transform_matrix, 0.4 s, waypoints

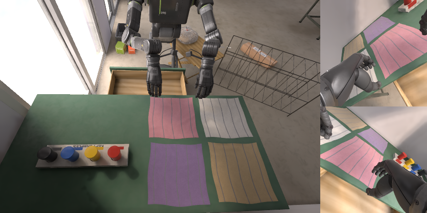R 703 -87 891, 3 7 -100, 100 4 3, 52, tips 15 13 125, 21 80 125, 4 81 125, -12 81 121, -27 83 109. L 711 128 895, 0 -6 -100, -100 4 0, 52, tips 15 -13 124, 21 -80 126, 4 -81 125, -12 -81 122, -28 -82 109. Base. Camera 1234 -128 1529, -55 7 -83, 3 100 6
right matrix: -0.041 0.999 0.028 0.703 0.997 0.039 0.070 -0.087 0.069 0.030 -0.997 0.891; gripper: 0.052; thumb: 0.015 0.013 0.125; index: 0.021 0.080 0.125; middle: 0.004 0.081 0.125; ring: -0.012 0.081 0.121; little: -0.027 0.083 0.109
left matrix: -0.037 -0.999 0.000 0.711 -0.997 0.037 -0.063 0.128 0.063 -0.002 -0.998 0.895; gripper: 0.052; thumb: 0.015 -0.013 0.124; index: 0.021 -0.080 0.126; middle: 0.004 -0.081 0.125; ring: -0.012 -0.081 0.122; little: -0.028 -0.082 0.109
base: 0.000 0.000 0.000

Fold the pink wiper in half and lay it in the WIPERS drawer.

right matrix: -0.038 0.999 -0.005 0.714 0.997 0.039 0.072 -0.087 0.072 -0.002 -0.997 0.891
left matrix: -0.034 -0.999 0.002 0.713 -0.997 0.034 -0.066 0.126 0.066 -0.004 -0.998 0.893; index: 0.021 -0.081 0.126
